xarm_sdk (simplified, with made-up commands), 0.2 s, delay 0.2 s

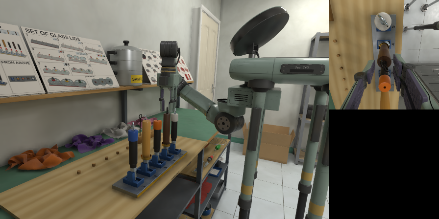R 453 228 266, 0 0 -100, -100 2 0, 35. Base. Camera 51 986 427, 47 -86 -19, -87 -48 3
arm.set_servo_cartesian([452.6, 228.1, 265.8, 179.8, 0.1, -91.3])
arm.set_gripper_position(249)
base.move(0.0, 0.0, 0.0)

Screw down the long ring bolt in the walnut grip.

arm.set_servo_cartesian([452.7, 228.3, 265.6, 179.8, 0.2, -91.0])
arm.set_gripper_position(65)
base.move(0.1, -0.1, 0.0)
